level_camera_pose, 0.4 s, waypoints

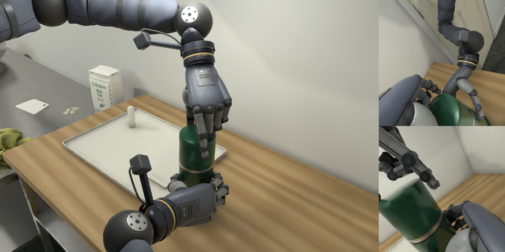R 21 430 479, 0 39 92, 100 -5 2, 65, tips 21 9 125, 23 89 125, 5 88 125, -12 84 121, -28 84 109. L 22 324 486, 0 100 0, -25 0 97, 61, tips 15 5 124, 15 -98 125, 6 -44 73, -10 -41 63, -21 -38 57. Base. Camera 533, 1 52 85, 100 -2 0
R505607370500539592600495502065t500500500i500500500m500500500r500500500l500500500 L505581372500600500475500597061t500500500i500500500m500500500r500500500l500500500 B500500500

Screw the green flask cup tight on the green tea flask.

R505609370499540592600497502050t500553483i498469496m500482497r500493500 L506581372500600500417500556061i499500500m500500501r500500503l500500503
